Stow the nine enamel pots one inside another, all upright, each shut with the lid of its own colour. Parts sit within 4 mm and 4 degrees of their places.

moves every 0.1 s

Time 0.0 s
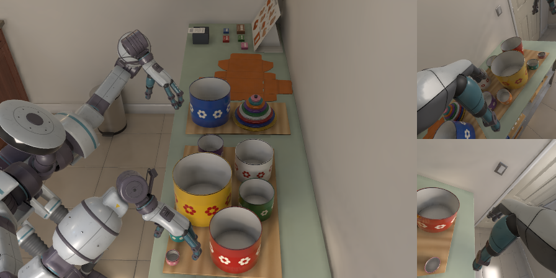C541 R471766439500600499588500453119t521486652i530630654m506630655e362759390 L449743595500600499411500546119t521514652i530370654m506370654e398759694

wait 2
R500501500
hold
Re499498500 Le503502500
hold
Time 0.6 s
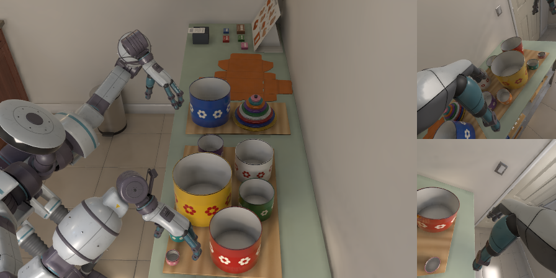C541 R471767439500600499588500453119t521486652i530630654m506630655e362759390 L449743595500600499411500546119t521514652i530370654m506370654e398760694

Re499497500 Le505503500
hold
Re498496500 Le508504499
Le509505498
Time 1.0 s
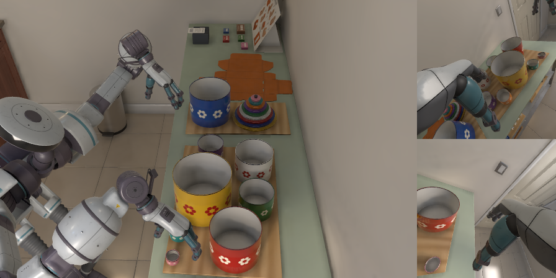C541 R471767439500600499588500453119t521486652i530630654m506630655e361758390 L449743596500600499411501546119t521514652i530370654m506370654e400761694

Re497494499 Le512507497
Le513509496
Re497494499 L500500499e516510494
R500501500e497495499 Le521514490
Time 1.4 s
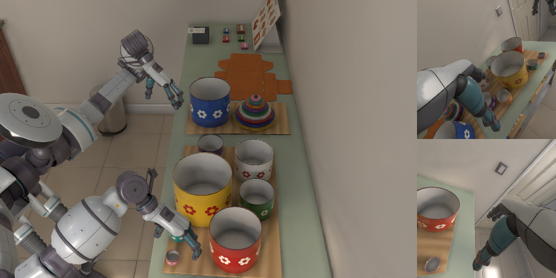C541 R471767439500600499588500453119t521486652i530630654m506630655e360755390 L449743595500600499411501546119t521514652i530370654m506370654e406765692

Re497494499 Le527518486
Re497494499 Le530520482
Re497493499 Le526518483
Re497493499 L500500499e520512485
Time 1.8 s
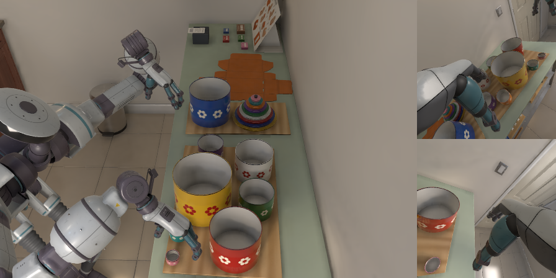C541 R471767439500600499588500453119t521486652i530630654m506630655e359753389 L449743595500600498411501546119t521514652i530370654m506370654e419773685

Re497493499 Le512507490
Re497492499 Le505503495
Re497493499 Le500502499
Re497492499 Le498500500
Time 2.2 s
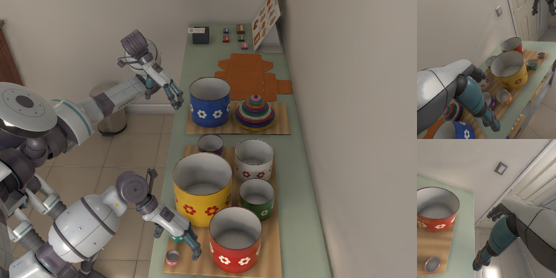C541 R471767439500600499588500453119t521486652i530630654m506630655e358750389 L449743595500600499411500546119t521514652i530370654m506370654e422776682

Re497492499 Le497500500
Re497492500 L500501500e497501500
Re497491500 Le496501500
Re497492500 Le496500500
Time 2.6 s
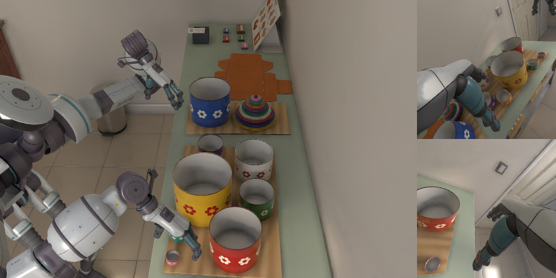C541 R471767439500600499588500453119t521486652i530630654m506630655e356746389 L449743595500600499411500546119t521514652i530370654m506370654e421776681

Re496490500 Le496500500
Re496492500 Le497501499
R500500500e496490500 Le496500499
Re496491500 Le496501499
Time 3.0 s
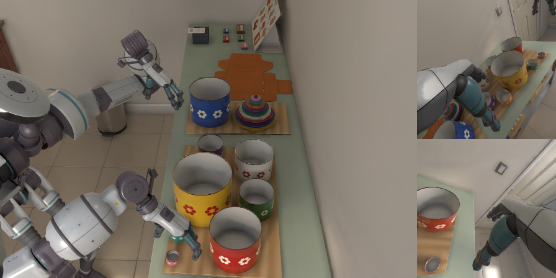C541 R471767439500600499588500453119t521486652i530630654m506630655e355742389 L449743595500600499411500546119t521514652i530370654m506370654e419776681

Re496491500 Le495500499
Re497491500 Le495501499
Re496490500 Le495501499
Re497491501 Le495501498
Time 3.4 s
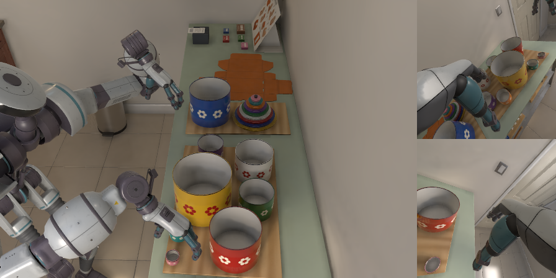C541 R471767439500600499588500453119t521486652i530630654m506630655e354738389 L449743595500600499411500546119t521514652i530370654m506370654e417777680

Re497491501 L499499500e495501498
Re497491501 Le495501498
Re497491501 Le495501498
Re497491501 Le495501498
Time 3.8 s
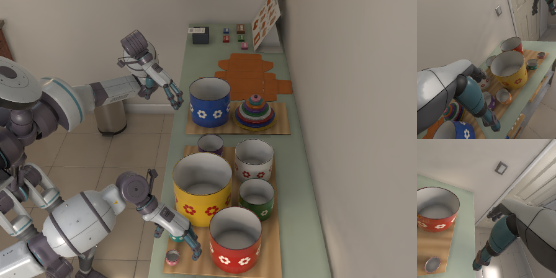C541 R471767439500600499588500453119t521486652i530630654m506630655e352735390 L449743595499600499411500546119t521514652i530370654m506370654e415777679

R500499500e497492501 Le495501498
Re497493501 L500499500
Re497493501 Le496501498
hold
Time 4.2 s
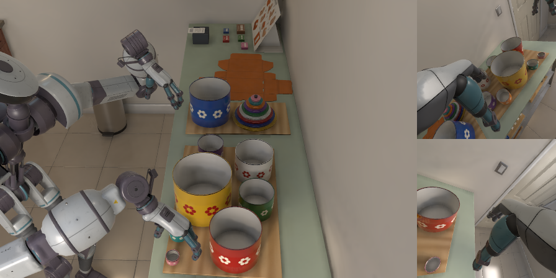C541 R471767439500600499588500453119t521486652i530630654m506630655e351732390 L449743595500600499411500546119t521514652i530370654m506370654e414778678

Re498493501 Le496501499
hold
R500496500e498492501 Le496500498
Re498496501
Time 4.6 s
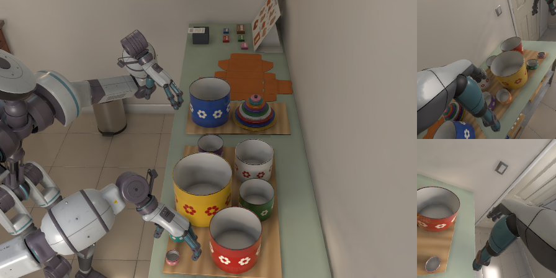C541 R471767439500600499588500453119t521486652i530630654m506630655e350730391 L449743595499600499411500546119t521514652i530370654m506370654e412778677

L500498500
hold
Re499498501 L500499500e498500500
Le498500500
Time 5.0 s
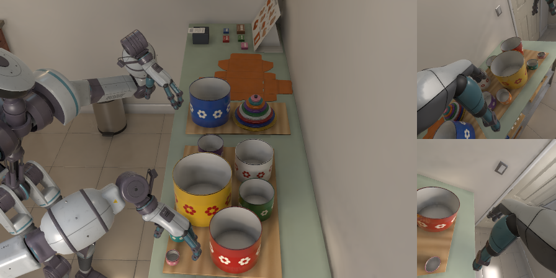C541 R471767439500600499588500453119t521486652i530630654m506630655e350729391 L449743595500600499411500546119t521514652i530370654m506370654e412778677

hold
hold
hold
hold
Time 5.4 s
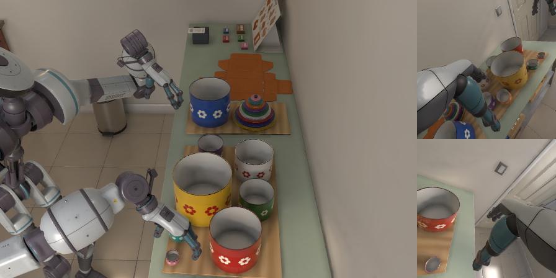C541 R471767439500600499588500453119t521486652i530630654m506630655e350728391 L449743596500600499411500546119t521514652i530370654m506370654e411778677

hold
Rt500498500i500503499m500501500
Rt500489496i500513494m500507496
Rt500480489i500522487m500516490
Rt503474482i500526480m500525482
Rt499480483i500518484m500518485
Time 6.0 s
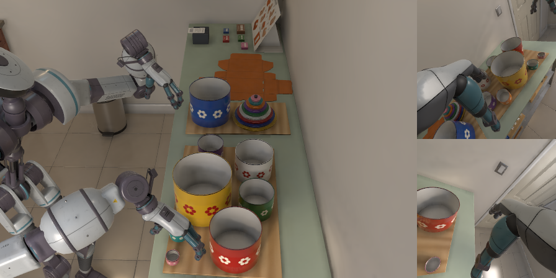C541 R471767439500600499588500453119t522467642i530649643m506646645e350728391 L449743596500600499411500546119t521514652i530370654m506370654e411778677

Rt498489488i500511488m500515486
Rt496496495m500507493
Rt500498498
Rt501501500i500497502m500500501
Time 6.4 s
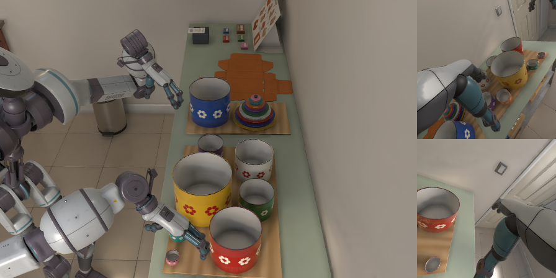C541 R471767439500600499588500453119t520456631i530660631m506660632e350728391 L449743596500600499411500546119t521514652i530370654m506370654e411778677

R501495503t502505504i500493506m500495505 L503494503500499500500e497490508
R501488507500499500500t501507508i500490509m500492508 L508487506e493477518
R503484517500496500500t500510509i500490509m500490509 L508483513500496500500e490473521
R504487526500494501500t500511509i500489509m500489509 L503486519499493500500e487481518
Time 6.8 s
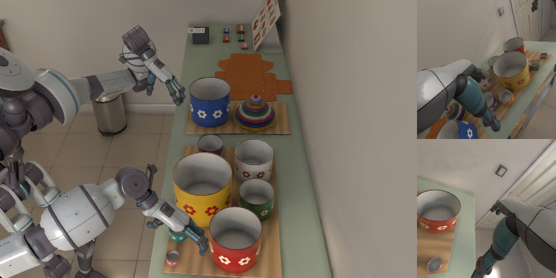C541 R472764441500600500589500454119t521462636i530652638m506654638e351726392 L451740597500600500411500545119t521514652i530370654m506370654e409770682

R507490538501493502500t500511507i500489508m500489508 L504491528499489499500e483492515
R509493546501491502500t500508505i500488508m500489508 L509498536500487499500e479500514
R510495552501490501500i500489507m500489507 L513503539501486500500e477503514
R510498554500489501500t500503502i500489507m500488507 L513506538501487500500e476504513
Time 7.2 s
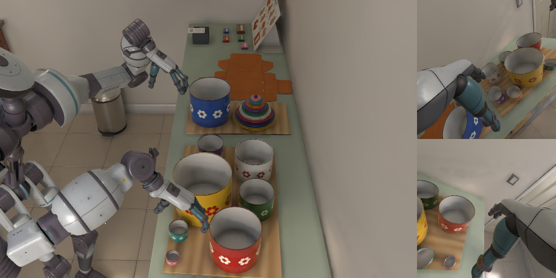C541 R474760457498600500594502465119t521474645i530638649m506641649e361724398 L453737609500600499405500530119t521514652i530370654m506370654e401769688

R510499554501489501500t500503502i500489505m500488505 L511508533501488500500e477505512
R509501554501489502500t500505503i500489503m500489503 L509511528500490500500e478507509
R509502553501489502500t500508504i500497501m500496501 L508514523500492500500e478507508
R510502553501489501500t500509505i500498500m500496500 L507515518501493499500e478507508
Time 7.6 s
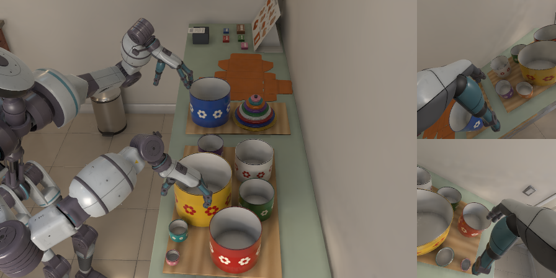C541 R478760482495600500598505482119t521480649i530624655m506626655e373724407 L458741623500600499401500514119t521514652i530370654m506370654e392772692

R510503554501489501500t500510504i500499500 L504517513501495499500e478505508
R510503554501489502500t500501500m500500499 L502517507e480504507
R510504553500489502500t500508502i500492501m500497500 L501513503501499500500e486502506
R510504552500490501500t500505501i500499500m500499500 L501506501e495501502
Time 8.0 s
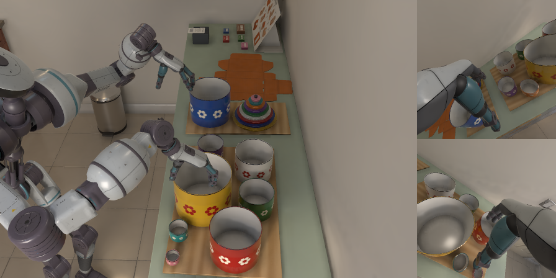C541 R482761504492600500600508498115t521488652i530622655m506624654e384724419 L459748627500600500400500509119t521514652i530370654m506370654e384773695

R509506550500490501500i500501500 Le498501501
R508508545501491501500
R507507539501492501500
R506509534501493500500
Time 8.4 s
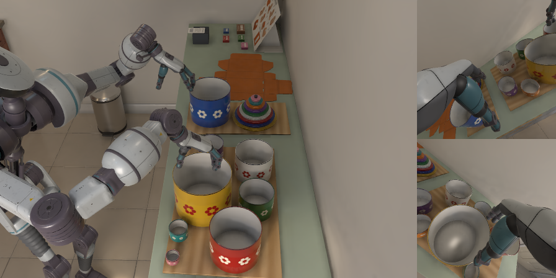C541 R486764523490599499599510511109t521493653i530623655m506623654e394725431 L459748627500600500400500509119t521514652i530370654m506370654e384773695

R505510528500494500500
R504511522500496500500e509504514
R503512516500497500500e506503510
R501513511
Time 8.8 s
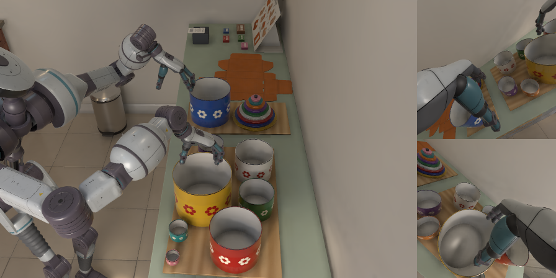C541 R487769533490599498598511517109t521493653i530623655m506623654e398727438 L459748627500600500400500509119t521514652i530370654m506370654e384773695

R501510505501499500500
hold
hold
hold
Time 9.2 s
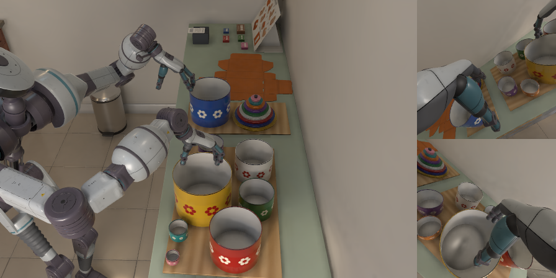C541 R488771534490599498598511518109t521493653i530623655m506623654e398729438 L459748627500600500400500509119t521514652i530370654m506370654e384773695

hold
B500501501
B500504503
B500508506
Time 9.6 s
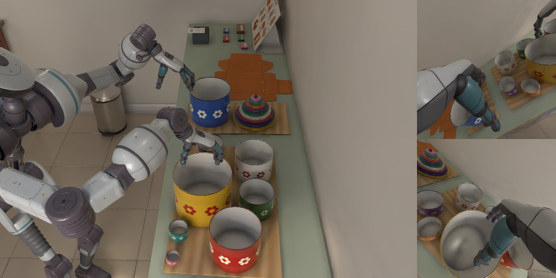C541 R488771536490599499598510519109t521493653i530623655m506623654e399729439 L459748628500600500400500508119t521514652i530370654m506370654e383773696

B499512508
B499516511
B499520514
B499523516
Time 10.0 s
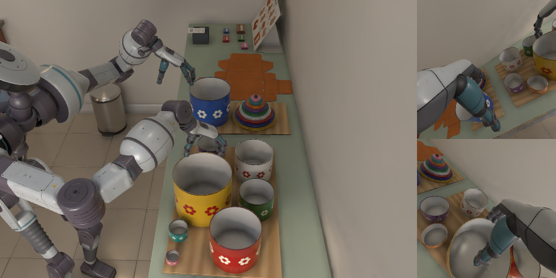C541 R491771548490599498597510522109t521493653i530623655m506623654e405729448 L459748640500600500400500505119t521514652i530370654m506370654e381773704

R500501501 B498526518
B498529520
B498532523
B498534524
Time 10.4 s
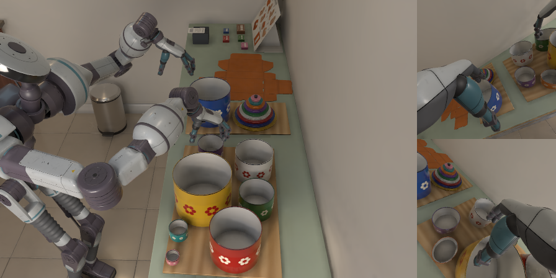C541 R496771571490599498595510528109t521493653i530623655m506623654e415729464 L459748660500600500400500499119t521514652i530370654m506370654e377773719

B498536526
B498538527
B498539528
B497540528
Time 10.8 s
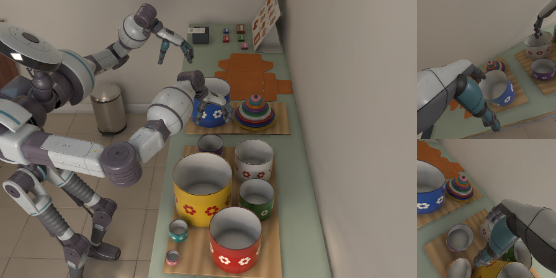C541 R500771600490599497593511535109t521493653i530623655m506623654e427729487 L456748686500600500400500491119t521514652i530370654m506370654e370773738

B497541528
B497541528
B498541529
B498540529
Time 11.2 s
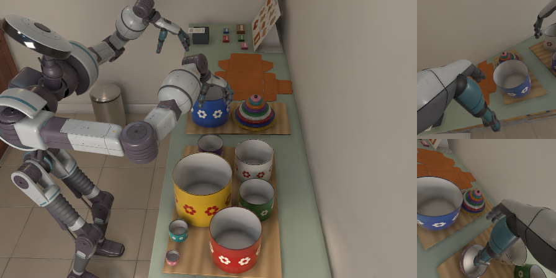C541 R501771632490599496590511543109t521493653i530623655m506623654e438729513 L451748714500600500401500483119t521514652i530370654m506370654e361773758

B497539528
B497537526
B498536525
B498534524
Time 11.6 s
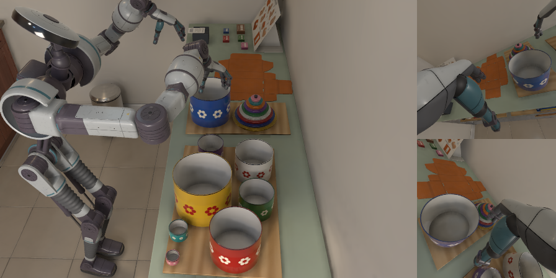C541 R501771661491599495586511550109t521493653i530623655m506623654e447729538 L444748739500600500403500475119t521514652i530370654m506370654e351773776

B498531522
B498528520
B499526518
B499523516
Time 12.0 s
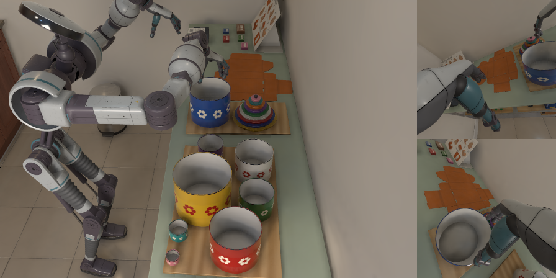C541 R499771682491599494583511554109t521493653i530623655m506623654e452729557 L437748757500600500405500470119t521514652i530370654m506370654e342773790

B499519513
B499515511
L500499499500500500500 B500511508
B500507505
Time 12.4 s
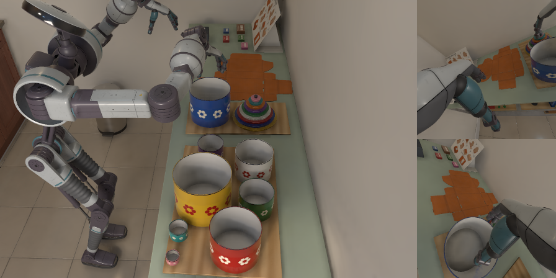C541 R497771693491599494582511557109t521493653i530623655m506623654e455729568 L434748766500600500405500467119t521514652i530370654m506370654e337773797

L500499498
hold
hold
hold
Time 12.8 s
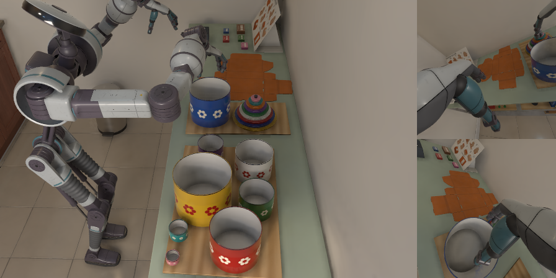C541 R497771693491599494582510557109t521493653i530623655m506623654e455729569 L434748766500600500406500467119t521514652i530370654m506370654e337773798

hold
hold
R500507500
R499514498
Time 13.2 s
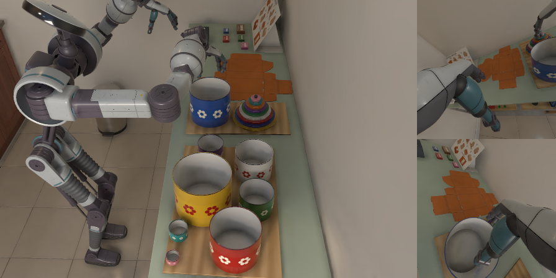C541 R497773693491599494582510557109t521493653i530623655m506623654e455729569 L434748766500600500406500467119t521514652i530370654m506370654e337773798

R499521497
R499521498
R500520499
R499516499
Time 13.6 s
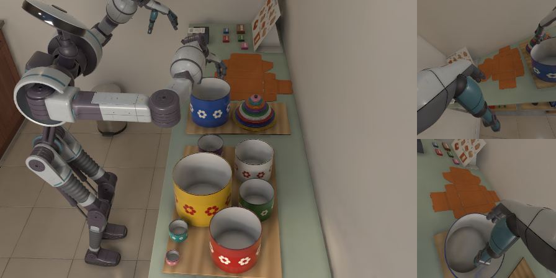C541 R497780692491599494582510557109t521493653i530623655m506623654e455734568 L434748766500600500406500467119t521514652i530370654m506370654e337773798

R499510499
R500503500
hold
hold
hold
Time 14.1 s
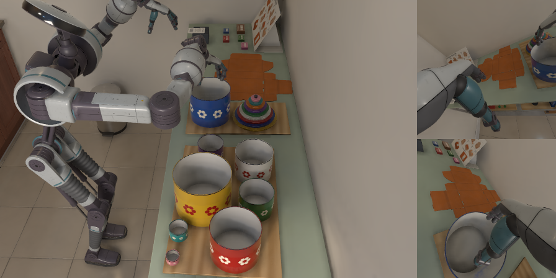C541 R497783692491599494582510557109t521493653i530623655m506623654e455736568 L434748766500600500406500467119t521514652i530370654m506370654e337773798

R498508498499501499500t500497500i500503500m500503500e500499498
R496516496t500494499i500506499m500507500
R495526495t500491497i500509497m500510498
R496531495t500493497i500507497m500508498
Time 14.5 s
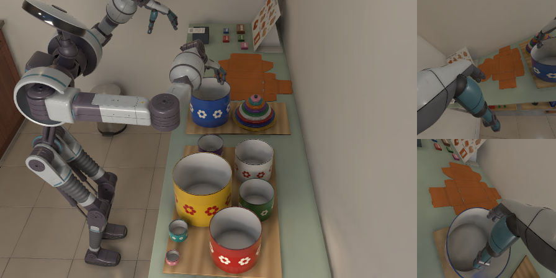C541 R496789691492599494582510556119t521487652i530629654m506630654e455738566 L434748766500600500406500467119t521514652i530370654m506370654e337773798

R497534497
R499532499t500497499e498514499
R500527500499500500500
R500519500
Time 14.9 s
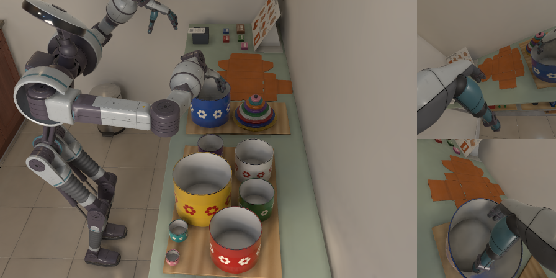C541 R495802690492599493582511556119t521482650i530633652m506634652e454744566 L434748766500600500406500467119t521514652i530370654m506370654e337773798

R499512500
hold
hold
hold
Rt500500499i500501499m500501499
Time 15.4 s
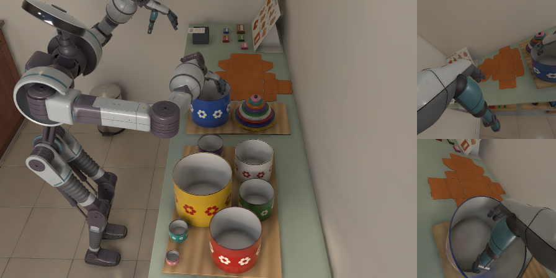C541 R495804690492599493582511556119t521482650i530633652m506634652e454746566 L434748766500600500406500467119t521514652i530370654m506370654e336773798

R500501500t500496497i500505497m500505497
R499501499t500491495i500508495m500508495
R499501499t503489494i500511493m500510493
R499501499t499489494i500511492m500511492
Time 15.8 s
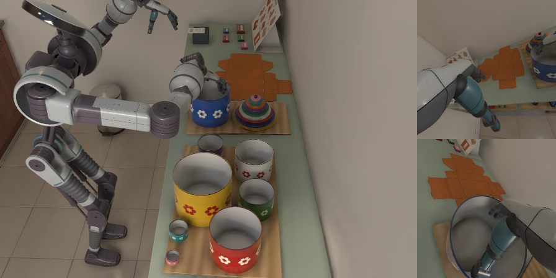C541 R495805690492599493582511556119t522474646i530641647m506641647e454746565 L434748766500600500406500467119t521514652i530370654m506370654e336773798

R499501499t504488493i500511491m500511491
R498501499t499485485i500511490m500511490
Rt498482483i500512490m500515488
R498499499t498479480i500509492m500518487
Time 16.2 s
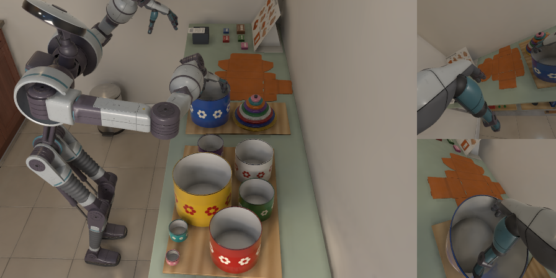C541 R495806690493599493582510556119t520475643i530655635m506644640e454747565 L434748766500600500406500467119t521514652i530370654m506370654e336773798

R499496499t501476479m500521486
R499490500t504472477i500505496m499521487
R500484501t506469474i500506495m499525485
R500479501t507466471i500507495m499528483
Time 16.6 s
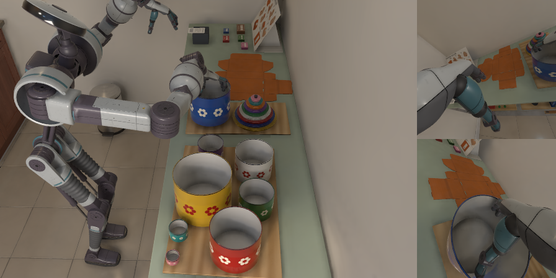C541 R494802690492599493582511556119t517475642i530655633m506645638e454746565 L434748766500600500406500467119t521514652i530370654m506370654e337773798

R500477500t508463468i500508494m499530481
R499479500t509460464i500508494m499533479
R499483500t510458462i500509494m498535477e501488499
R499490500t511457460i500509493m498536475
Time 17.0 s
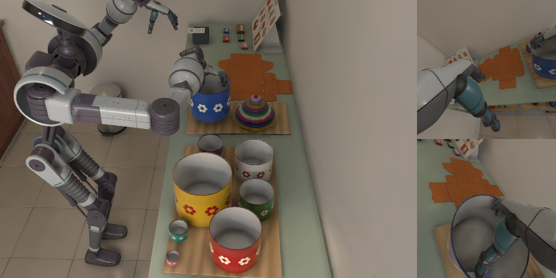C541 R494796690492599493582511556119t517477643i530657633m507648638e454742565 L434748766500600500406500467119t521514652i530370654m506370654e336773798

Rt512457460i499509493m498538473
Rt513456458i499510492m498538471
R500497500t514455457m498538471
Rt514455456m497538471
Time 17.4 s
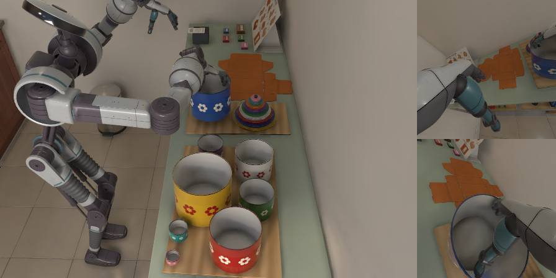C541 R494795690492599493582511556119t519478644i530658631m507650637e454741565 L434748766500600500406500467119t521514652i530370654m506370654e337773798

Rt514454454i500510493m497538471
Rt514453454m497539471
Rt515453454i500510493
Rt517453453i500510492m497539470
R500496500
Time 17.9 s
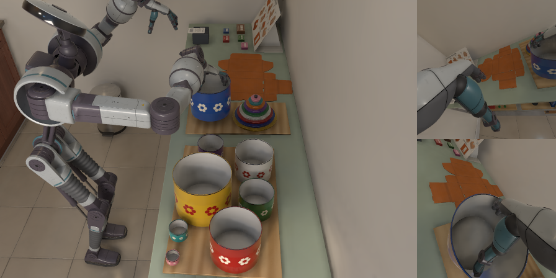C541 R494795690492599493582511556119t521479645i530659631m507651637e454741565 L434748766500600500406500467119t521514652i530370654m506370654e337773798

R500489499t515453453m496539469
R499480497
R499471490500501499500i500510492
R498467481500502500500
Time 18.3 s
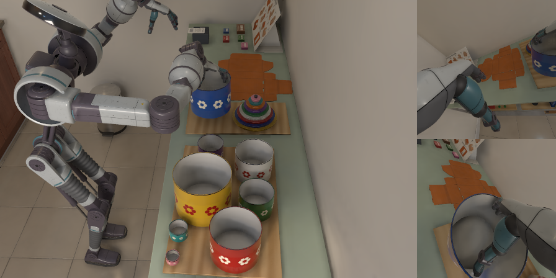C541 R494788687492599493583511555119t521479645i530660630m507652637e454738563 L434748767500600500406500467119t521514652i530370654m506370654e336773798

R498465470500503500500t514452453e496480473
R497466461500504500500m495538469e494480465
R498469453500506500500e491483460
R497472450500506500500t514452453e488487457
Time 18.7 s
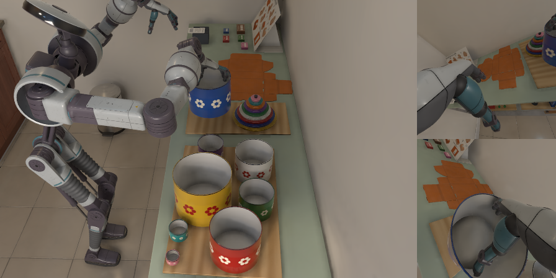C541 R493776671492599494586510550119t521479645i530660630m506652637e452731550 L434748766500600500406500467119t521514652i530370654m506370654e337773798

R497474448500506500500e486487456
R496477447500506501500e484488456
R497480446499506501500e482490456
R497479445499506500500e480491458
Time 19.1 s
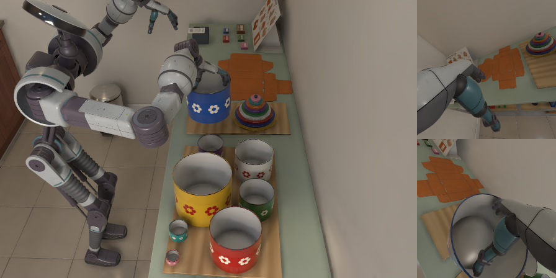C541 R492767649491599495590510542119t521479645i530660630m506652637e445727532 L434748766500600500406500467119t521514652i530370654m506370654e337773798

R497481445499506500500e478492458
R497481445500506500500e476492458
R497480446500506500500m495538469e475491461
R497481446499507501500e474493462
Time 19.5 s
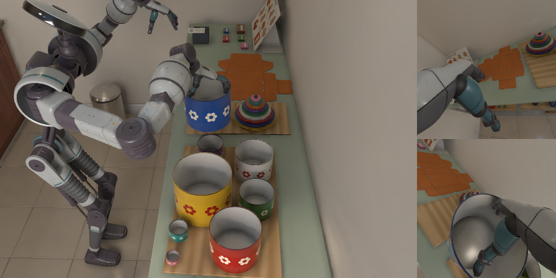C541 R491760627491600496593510534119t521479645i529660630m506652637e436725514 L434748766500600500406500467119t521514652i530370654m506370654e337773798

R497480446499507501500e472492463
R497481445500506500500t514452453e470493464
R497480445500506500500e469494465
R496481445499506500500e469495468
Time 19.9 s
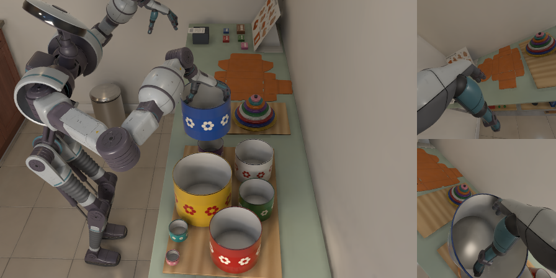C541 R490754604490599497596510526119t520479645i529660630m506652637e423723498 L434748766500600500406500467119t521514652i530370654m506370654e337773798

R497480446499506500500e469494471
R497480447500506500500e468494472
R497481447500506500500t514452453i502510492
R496481446499507500500i502510493
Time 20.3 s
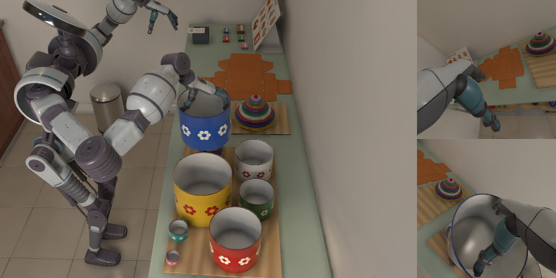C541 R489748585490599498598511518119t520479645i529660630m506652637e410721486 L434748766500600500406500467119t521514652i530370654m506370654e337774798

R497481445499507500500
R497483446499506500500e468496479
R497486447500506500500t514452453m495538469e468496481
R497488450500506500500
